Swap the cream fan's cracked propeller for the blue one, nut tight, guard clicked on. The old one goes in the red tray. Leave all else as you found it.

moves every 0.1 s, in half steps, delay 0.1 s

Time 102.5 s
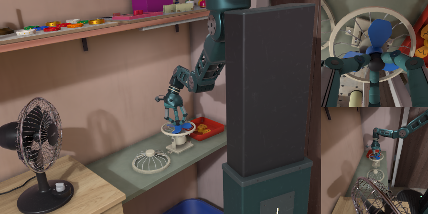C520 R510651618511599506587488548022t500484650i518511652m482510651e537585560

Ri458477463m540480466
R504498502502512500500i458477463m540480467
R504498502502528502500i458477463m540480467
R504496502502546502500i457477463m540480467
R506496503500560502500t500528482i457477463m540480466
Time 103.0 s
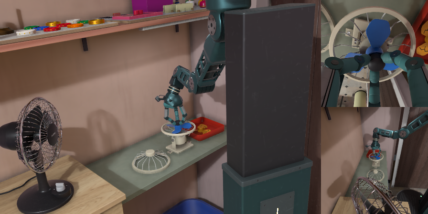C520 R510651619511599505592488536022t500484650i518511652m482510651e537587558

R502500498500490500500t500527483i458478463m542479464
R505500494t500525484i459478463m543479464
Ri458478462m543479464
Ri458478462m543479464
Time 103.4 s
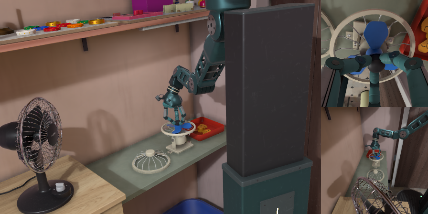C520 R510651619512599505592487536021t500486649i517510651m480511652e537586559

Ri458479462m543480464
R506500497500502502500t500524485i458479462m544480464
R506500497500508502500i458479461m544480463
R506498497500514500500i458479462m544480463
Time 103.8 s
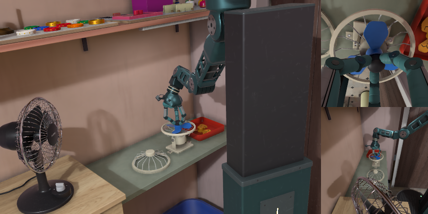C520 R510651619511599504593488534021t500486649i517510651m480511652e537586559

R506498497500518500500i458480463m544480463
R506498497500520500500i458480463m544480463
R508498497500520502500t500523486i458480463m544480463
R502498496500500500500i458480463m544480463
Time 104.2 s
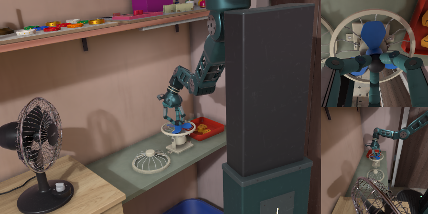C520 R510651619512599503597488523021t500486649i517510651m480512652e538587558

R502498496i458480463m544480462
Ri458480463m544480462
Ri458481463m544480462
Rt500522487i457481463m544480462
R502498498500500500500i457481463m545480462
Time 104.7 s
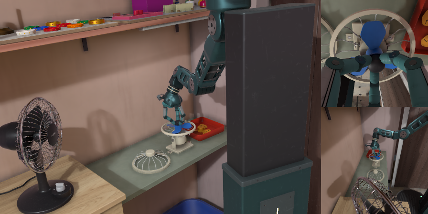C520 R510651619512599503596487525021t500486649i517510651m480512652e537587558

Ri457481462m545480461
Ri457481462m545480461
Rt500521487i457481462m545480461
Ri457481462m545481461
Rt500511495i475489485m527488485
R502498496502502502500t500501500i499500500m501500500
R502496496t500499500i501500500m499500500
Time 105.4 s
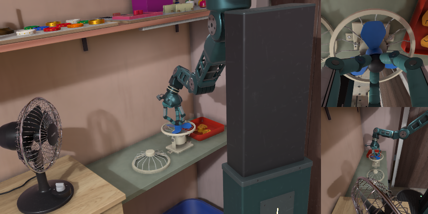C520 R510651619512599503596487526023t500485650i517510652m479512652e537586558

Rt500499500i501500500
Rt500498499i500500499m499501499
R502498500500498500500t500498499i500500499m498501499
R502496500t500489501i507504499m493504500
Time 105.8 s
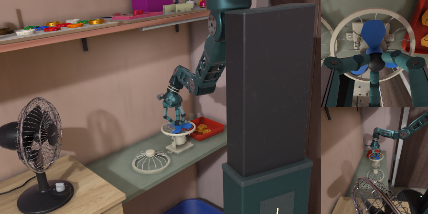C520 R510651619513599503596487526029t500482650i521512652m478513652e537587558

R500492500502502502500t500479502i514508499m489507500
R498480498504506504500i514508500m491505501
R495462493503506506500t500489501i508505500
R484462476507506513500i502501501
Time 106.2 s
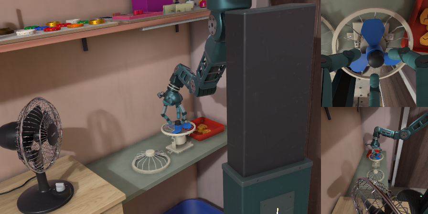C520 R509646618510599504597489523059t500462652i533519652m468518653e538589556

R469476449512508519500t500500501
R459494428516510526500
R455506421517512528500
R453516423517512528500
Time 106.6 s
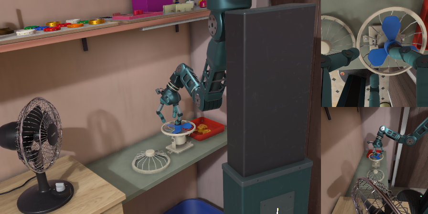C520 R501644605493599515599504515059t500462653i533519653m468519653e542601537

R453522425517512528500
R453524425517512528500
R453526425517510528500
R455528429517510528500
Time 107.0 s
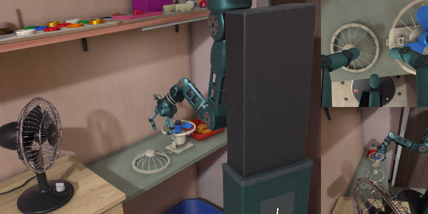C520 R490649589475592529597523509059t500462653i533519653m468519653e547609514

R458532432515510528500
R467532445514510523500
R479528464510508517500
R490520483507504511500
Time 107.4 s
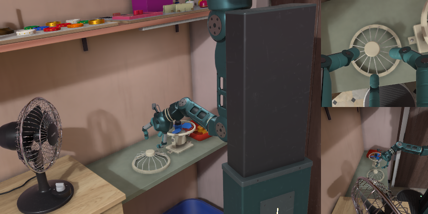C520 R482655577463584540592538505059t500462653i533519653m468519653e554610499

R496510496
hold
R500500500
hold
R496502504494500495500t500503499i497498499m503498499
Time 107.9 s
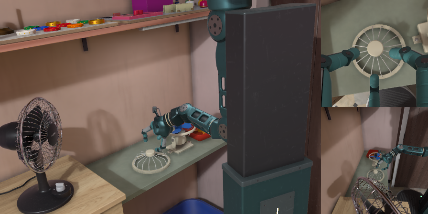C520 R482656577462582542591540505059t500462653i533519653m468519653e555610498

R491510511485502489500t500508498i490494497m510494497
R486516517478504482500t500503499i496498499m504498499
R484518519474506477500t500499501i501501501m498501501
R482518520474506477500
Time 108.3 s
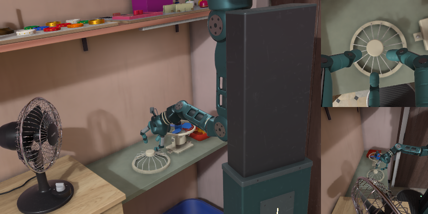C520 R480659579471590532595531499046t500467651i527515651m474515651e549610507

R482518520474504477500m496502501
R484518519474504477500
R486518519472506477500
R486522517476506480500
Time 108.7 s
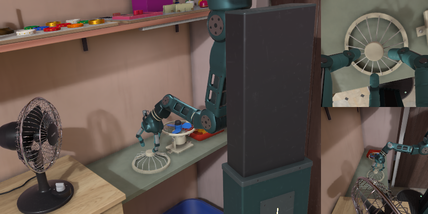C520 R477663582488598514599513491055t500464653i531518653m469518653e538606521

R489526513479504484500
R493526507485502489500
R500524504
R502518500
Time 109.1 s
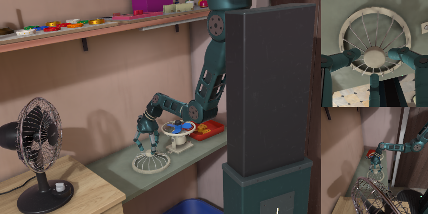C520 R475669585500600500599500487055t500464653i531518653m469518653e532602530

R502508498
hold
hold
hold
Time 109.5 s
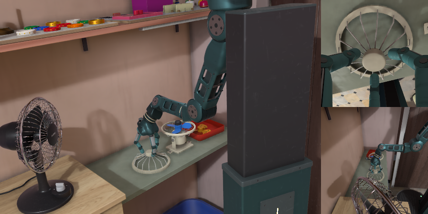C520 R476671584500600500599500487055t500464653i531518653m469518653e532603530

hold
R500500500t500503500i497498500m503498500
R500502500t500506500i495497500m505497500
hold
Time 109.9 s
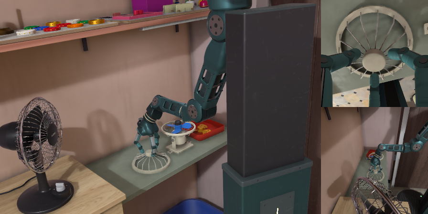C520 R475671584500600500599500487050t500467653i529517653m471517653e532602530

Rt500506500i495497500m505497500
Rt500506500i495497500m505497500
R500502500500498500500t500506500i495497500m505497500
Rt500503500i495497500m505497500
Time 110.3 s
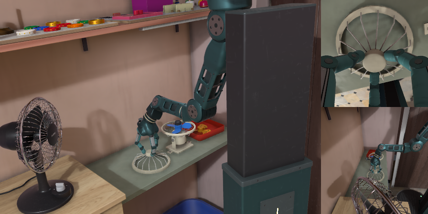C520 R475671584499600500599501488039t500473653i524514653m476514653e532602530

R500500500t500508497i490494496m510494496
Rt500522489i473485484m527484484
R500498500t500534480i460477469m540477469
R500480500500502500500t500536477i458476464m542476464
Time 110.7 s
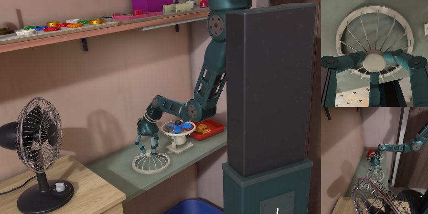C520 R475671584500600500599500488035t500475652i522513652m477513652e532602530

R500460500i458476465m542476465
R500434500t500535478m541476466
R500412500
R500400500
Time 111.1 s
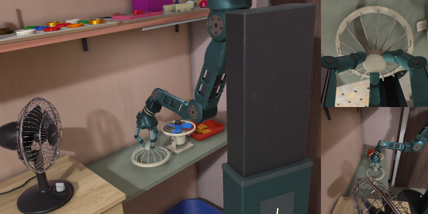C520 R475657584499600500599501487034t500475652i522513652m478513652e533603529

R502396500
R504394502
R509398511
R531420533
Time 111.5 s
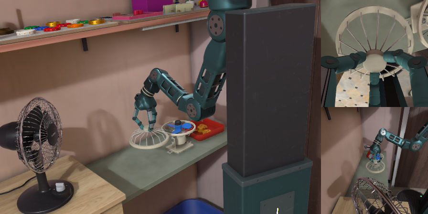C520 R476635585499600501599501487034t500475652i522513652m478513652e530601533

R555448554
R570472567
R575488574
R577494574
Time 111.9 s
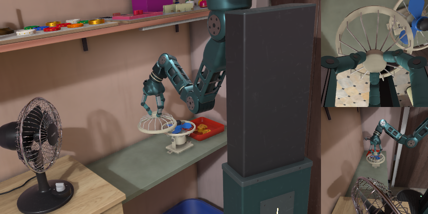C520 R490627599499600500599501487034t500475652i522513652m478513652e534597542

R577496574500502500500
R575498574
R572506569
R553534551
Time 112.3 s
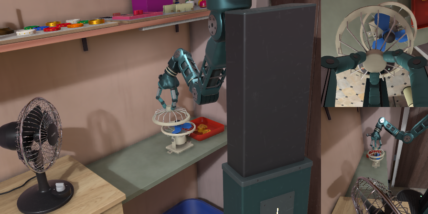C520 R507627615499600500599501486034t500475652i522513652m478513652e540592552

R531564531
R513564511
R504546502
R500522500
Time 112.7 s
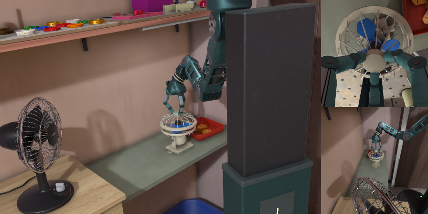C520 R511639619499600500599501486034t500475652i522513652m478513652e542592553

R498506498
hold
hold
hold
